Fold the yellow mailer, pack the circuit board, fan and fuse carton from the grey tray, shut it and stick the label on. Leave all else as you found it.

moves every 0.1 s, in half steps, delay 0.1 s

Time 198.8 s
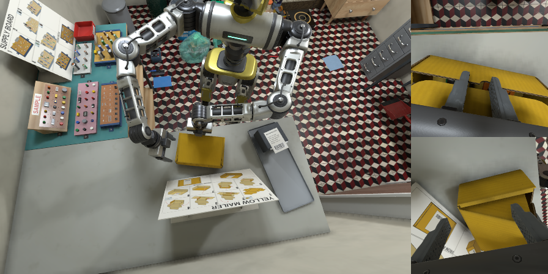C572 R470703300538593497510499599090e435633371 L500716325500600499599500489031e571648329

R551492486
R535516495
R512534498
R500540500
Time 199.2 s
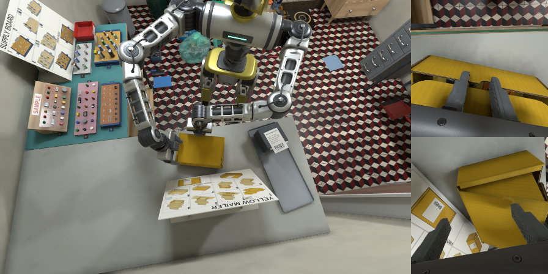C572 R478702297537593497510500599090e439633367 L500716325500600499599500489031e571648329

R499540498 L502508499
R500536497e503512497 L511500504e499504498
R499526498e503506497 L522492510500498500500e525494492
R499524498 L529480522e532486489
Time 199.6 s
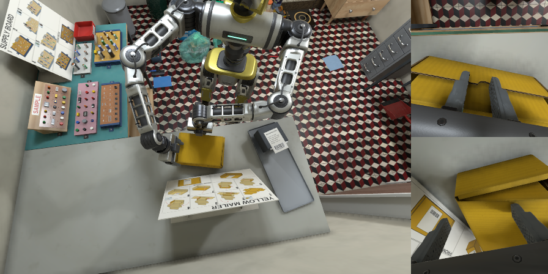C572 R478709297538593497510499599090e440637366 L501716326500600500599500489031e571648329

R499524498 L530472527e532482489
R499522498 L524462506
R499520498 L516460479
L506486448
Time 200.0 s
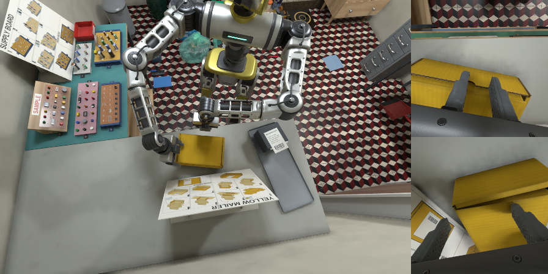C572 R478713298538593497510499599090e441639365 L507709329499600499599501490031e578644327

L498520429
L495538447
L497538474
L498532491
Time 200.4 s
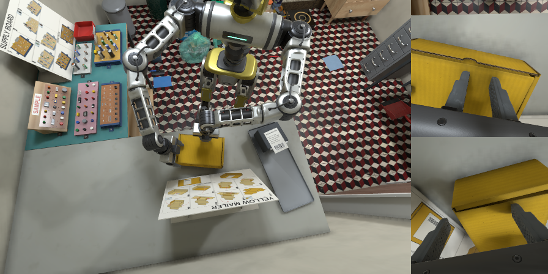C572 R478714297538593497510499599090e441639365 L507713317500600500599500490031e578646327

L500524497
L500514500
hold
hold
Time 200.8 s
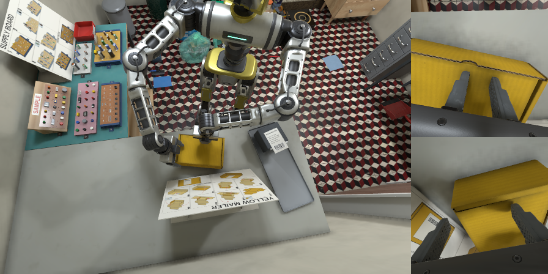C572 R478714297537593497510500599090e441639365 L507717317500600499599500490031e577648327

R500458500 L499460498
R499420498500504500491 L506422498502496499500e509452492
R493432498504524505500e489452512 L537430495510476494500
R487472500509546508492e495458507 L572466489518454487500
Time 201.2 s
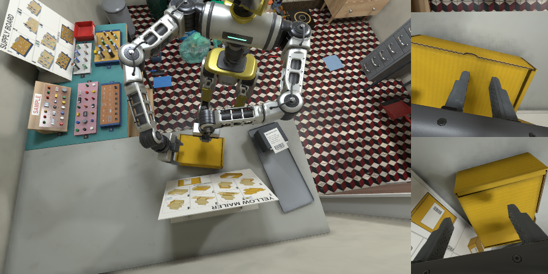C572 R477704297537593495514500599081e439635366 L508706316501600500600499493031e578644327

R486492499513556510500 L588484484521444485500
R486494499513558510491 L589486485523444484500
R484492500512558511500 L585484486523444484500
R484492500512558511492 L585484486523444484500
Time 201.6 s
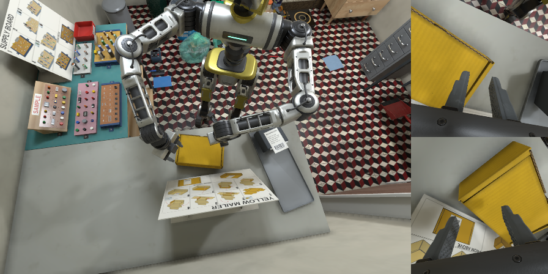C572 R474701297527596490553494585064e439627368 L526702313508598518594487532031e589641325

R484492500513558510500 L587484485523444484500
R486492502513558510491 L585484483521444485500
R484492503513558510500e507492496 L582484486521446485500
R484492503513558510491e506500495 L582486486523446484500
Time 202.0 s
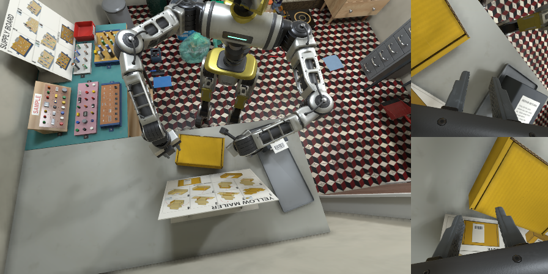C572 R471700297515598491584492554047e441622367 L545698310507592537570469564031e602642325

R483492501512558511500 L588498484523446484500
R484492503512558511492 L594514481520448483500
R484490503512558511500 L597522482518450485500
R487490503512554508500e511508491 L597524482520450486500e548510517
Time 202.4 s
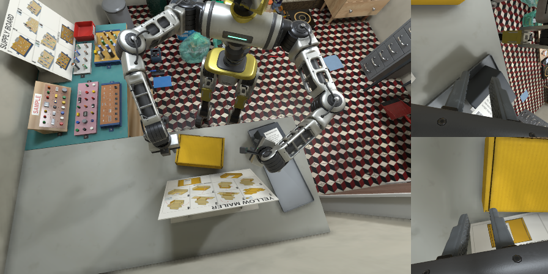C572 R467698298504600496599496513030e443621366 L564699306499585553536451579031e614643328

R491496502508534506500e503516495 L597524482520450486500e541510515
L597524479518450485500e534512516
R500500500500502500500 L597524479520450483500
L594526481520450486500
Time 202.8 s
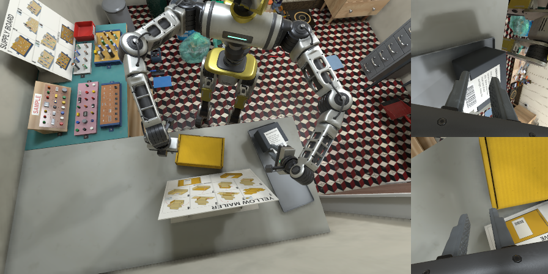C572 R466697298500600500600500492030e445622365 L585704302485577562500437578031e623646331

L579534489517456489500
L560538497512466490500
L534526500508480494500
L511510501
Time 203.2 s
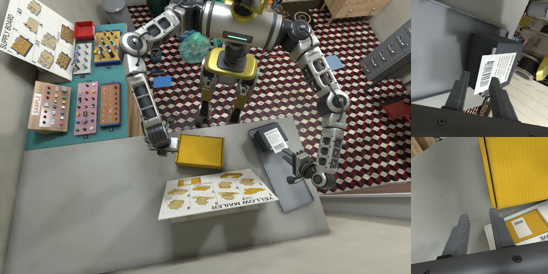C572 R466697298500600500600500492030e444622365 L601711300472571565472429565031e625651333

hold
hold
L496510511
L492520525
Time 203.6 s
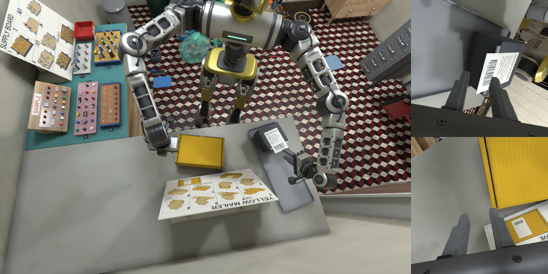C572 R466697298500600500600500492030e444622365 L601712301471571565471429565031e625652333

L490516529
L489506525
L490502522
L491502521500500500494
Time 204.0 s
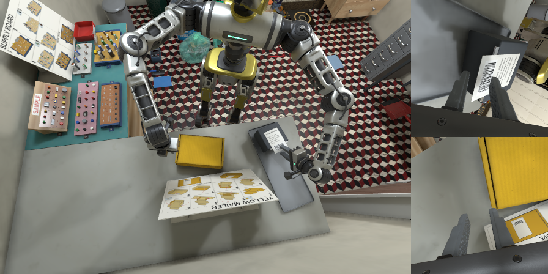C572 R466697298500600500600500492030e444622365 L599715306472571565471429565031e631652337

L493492514
L497482505500500500469
L500478500
L502488496
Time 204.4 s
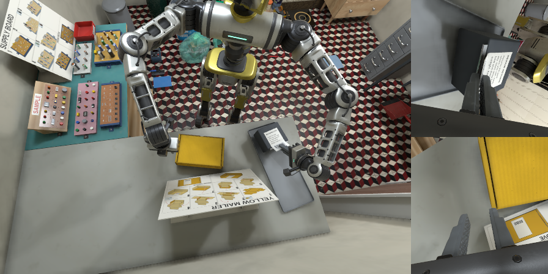C572 R466696298500600499600500492030e444622365 L598711309471570565472429564000e634651338

L503494495
hold
hold
hold
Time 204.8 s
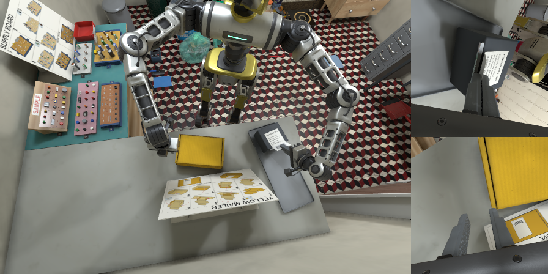C572 R466697298500600500600500492030e444622365 L598710309472571565471429565000e635650339

L498484504e508486504
L496466511e516478507
L491454521e526476515
L488450526
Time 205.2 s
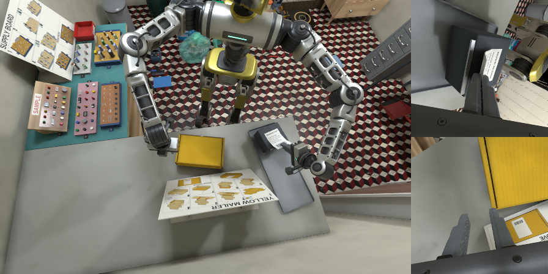C572 R466697298500600500600500492030e444622365 L598705310472571565471430565000e637648339

L491448523
L493444516
L493444514
L491446511500502500500
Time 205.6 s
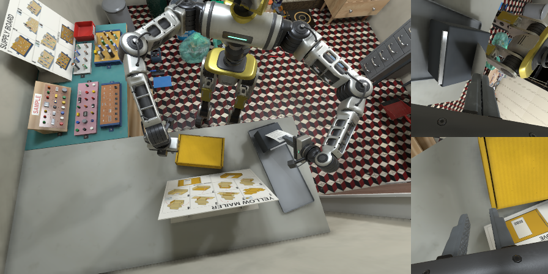C572 R466697298500600500600500492030e444622365 L596694315472571564471430565000e642643343

L478456505488514502500
L463466500477526504500
L453472497470536504500
L451476497468540506500
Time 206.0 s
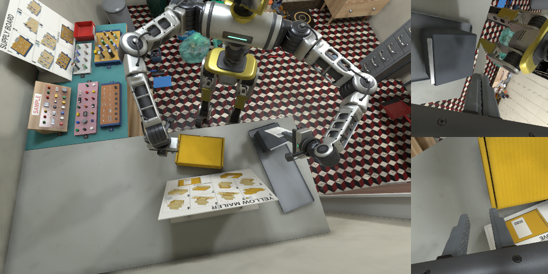C572 R466697298500600500600500492030e444622365 L590685316479578559481438576000e642639343

L448478497467544507500
L446478495467548507500e473476481
L445480497467552507500
L442482496468556506500
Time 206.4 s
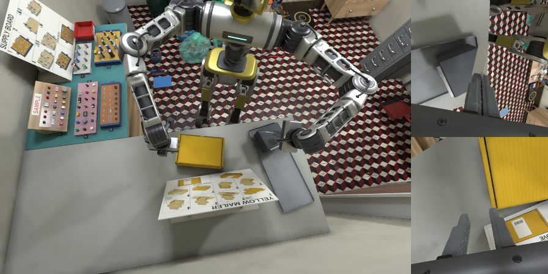C572 R466697298500600500600500492030e444622365 L578680315493590543513459590000e638635339

L442484496467560504500
L441486495469562503500
L439488496470566502500
L439490496472570500500
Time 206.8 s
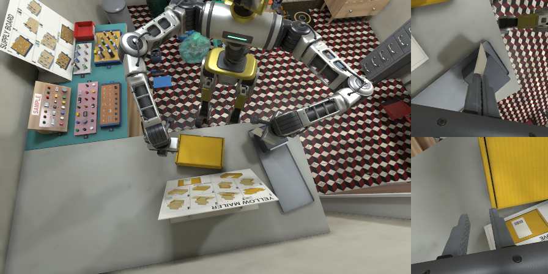C572 R466697298500600500600500492030e444622365 L566677314505598520555481581000e629632334

L438492497473572499500e453478482
L436494496473572496500
L436496496475574492500
L436500496475576489500
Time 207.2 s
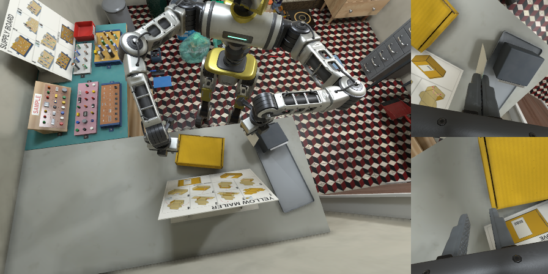C572 R466697298500600500600500492030e444622365 L552675313511599495590492544000e618628330

L436504496477576485500
L436506496476574481500
L438508495476572478500e435480494
L439510496477570475500
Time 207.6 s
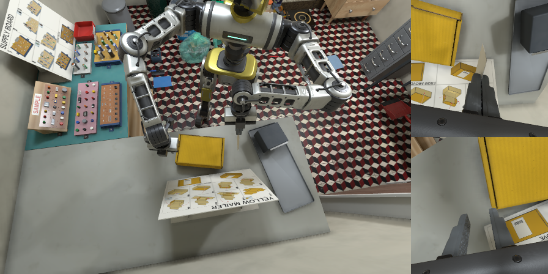C572 R466697298500600500600500492030e444622365 L538676312514594470598483491000e605626327

L438512497475568474500
L438516497474566472500
L439518496474562469500
L441518495474558469500
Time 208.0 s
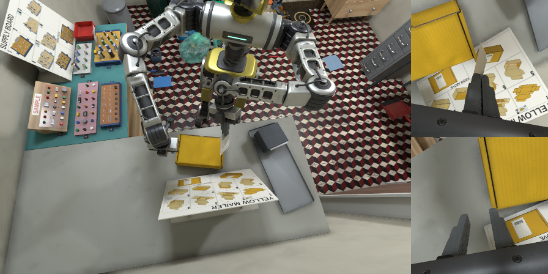C572 R466697298500600500600500492030e444622365 L525679311511584447576459451000e590623326

L441520495473554468500
L442524496472550469500e432494515
L445524497472544469500e432496518
L448524497470540470500e436500520
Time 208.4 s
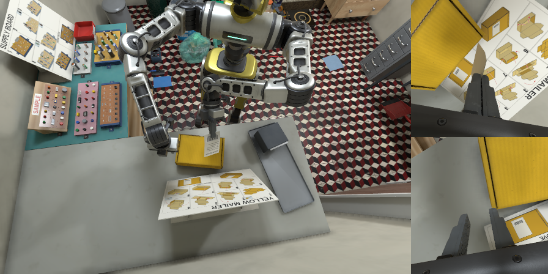C572 R466697298500600500600500492030e444622365 L512684310505569427540432439000e576622329

L448526497471538472500
L451528497471534472500
L453532497471530475500
L457532499474526478500e456540516
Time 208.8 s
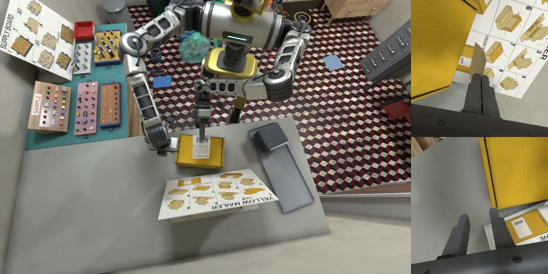C572 R466697298500600500600500492030e444622365 L501690309497551414508414449000e562623334

L473520499484516487500e483534504
hold
hold
hold
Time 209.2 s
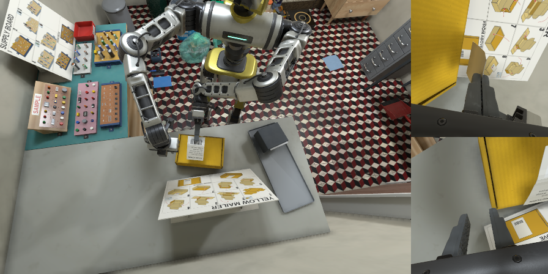C572 R466697298500600500600500492030e444622365 L496693309492542410496409458000e556629336

hold
hold
R542514494 L501532504e503538495
R586526488 L501562510e502576493
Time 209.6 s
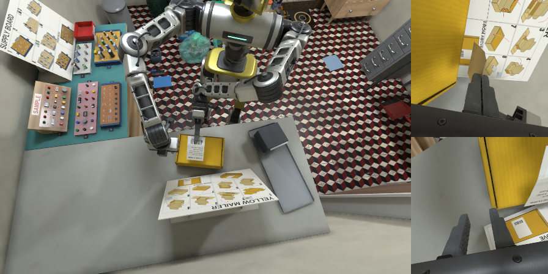C572 R466697298500600499600500492030e444622365 L496693309492542410496409458000e556629336

R606534484 L503562513e503578497
R599534485 L503544516e501554502
R589550491 L501536517e497542505
R573564494 L501536517e501544504
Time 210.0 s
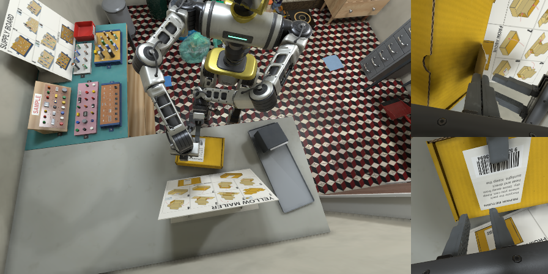C572 R488704295500600500600500492030e456626357 L497705312492543410496409458000e556643335

R541544497 L502532512e505542503
R514516498 L501526507e504534505
R500508500 L500514506e503520503
R499516498 L500506503
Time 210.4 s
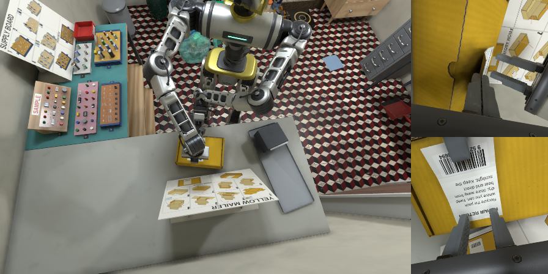C572 R496712294500600500600500492030e464632354 L497712315492543410496409458000e557651336

R499520498
R500520500 L500500500500500500513
L500496500
R500506500 L500494503
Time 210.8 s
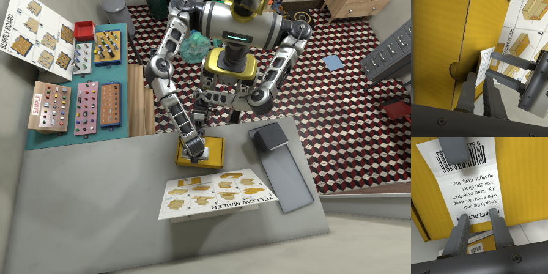C572 R496716294500600500600500492030e464634354 L497712315492542410497409458013e557653336

L499494508
L501498517
L503500531504500499500
L509498539507500499500
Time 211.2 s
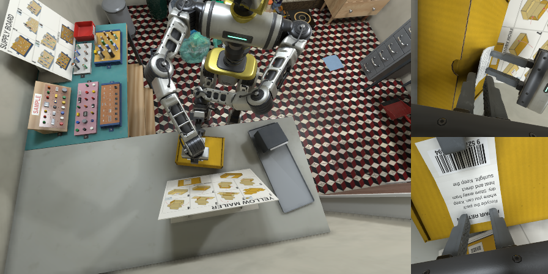C572 R496716294500600499600500492030e464634354 L497711318492543410496410457013e557652336

R500496503 L542496528507500499500
R501488510 L579494510508500501500e554480468
R503488529 L596488493520500499500
R505496543 L594480484536498496500
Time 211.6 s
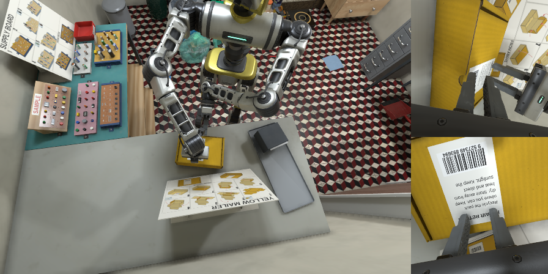C572 R496714296500600499600500492030e463633354 L508710323491549413496413451013e562651333

R501510533 L590474480543498495500
R499520511 L587472479546500496517
L584470476546500496500e632448489
R500504500e500502500 L581468472543500495537e627448506
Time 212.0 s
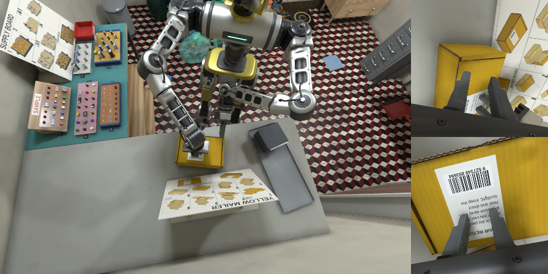C572 R496716301500600499600500492030e459631356 L528704319494574433494433426030e589641325

R501496504e503490500 L574464464543500495500e619456515
R502488512 L570460459543498495540e606464524
R505488527 L569456458541498497500e586470527
R503498541 L563460463540500498500e566478526
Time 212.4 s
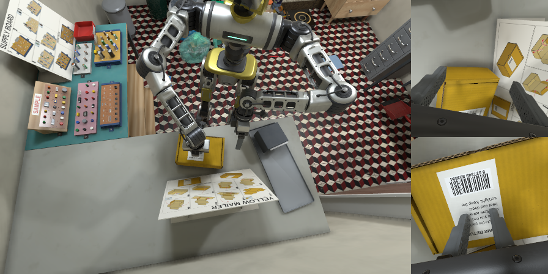C572 R496714303500600499600500492030e459629356 L544696311497592460492460409100e614632328

R502510530 L539474478526500499500
R501518510
R498516501
R500504500 L500502500
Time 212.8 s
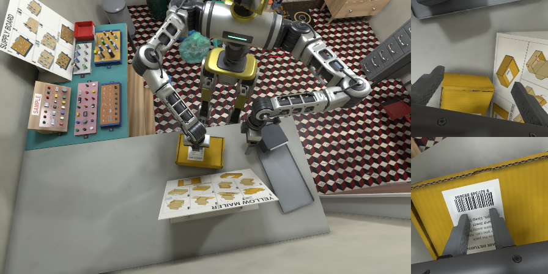C572 R497716308500600499600500492030e456627357 L551691307497597474492474404100e623629332

R500496503
R501488510
R503486529
R503496544
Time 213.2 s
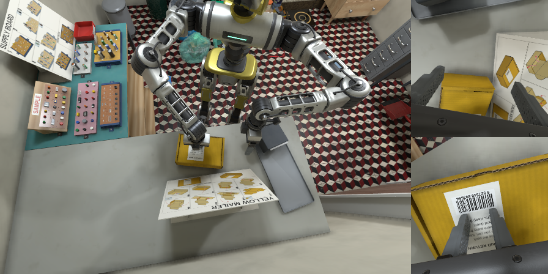C572 R497715310500600499600500492030e455626358 L551692306497597474492474404100e623629332

R503512531
R501520510
R500516500
hold
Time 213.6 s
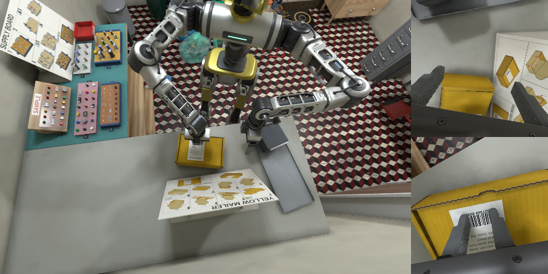C572 R497716315500600499600500492030e453625359 L551691307497597474492474404100e623629332

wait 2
L499500498
hold
L500500497
L500500497502500499500
L500502497
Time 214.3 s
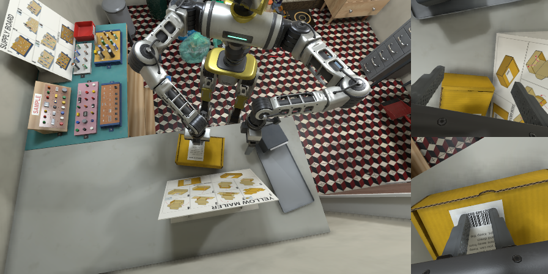C572 R497716315500600499600500492030e453625359 L551691307497597474492474404100e623629332

hold
hold
R499478498
R493452498500500500517
R461442497
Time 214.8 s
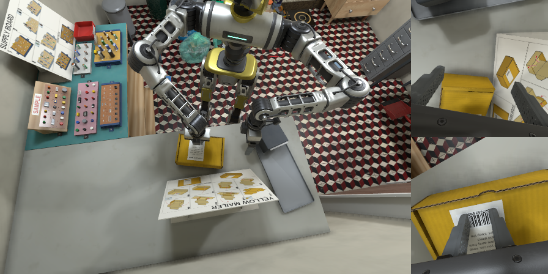C572 R497715315500600500600500492030e453624360 L551692306498597475492475404100e623629331

R426450496500500500523 L500498500
R407456495
R405458496502500499518
R405456496
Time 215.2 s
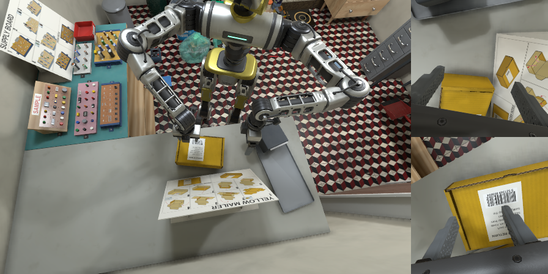C572 R484704315500600499600500492065e443619367 L551691306498597475492475404100e623629331

R405456496500500500517e461484541
R407456495
R414460494
R445476497
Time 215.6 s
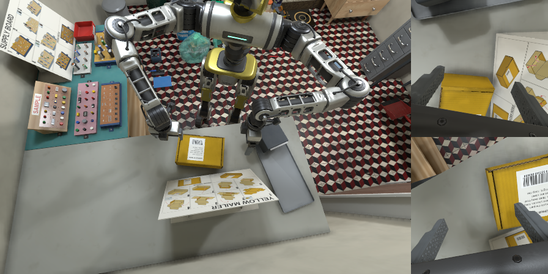C572 R464694314501600499600499492100e433617376 L551691306497597475492475404100e623629331

hold
R500500500
hold
R500500500
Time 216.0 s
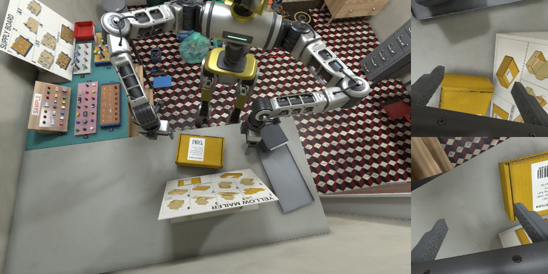C572 R457691313501600500600499492100e431617378 L551692306498597475492475404100e623629331

hold
hold
hold
hold
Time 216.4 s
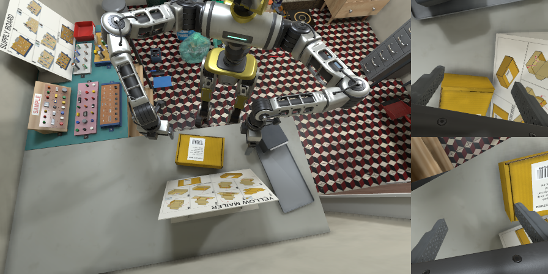C572 R456691313500600500600500492100e431617378 L551691306498597475492475404100e623629331

hold
hold
hold
hold
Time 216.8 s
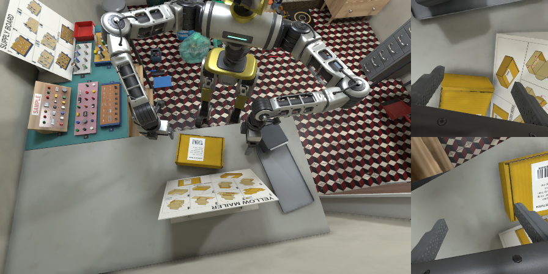C572 R456691313500600499600500492100e431617378 L551691306498597475492475404100e623629331

done
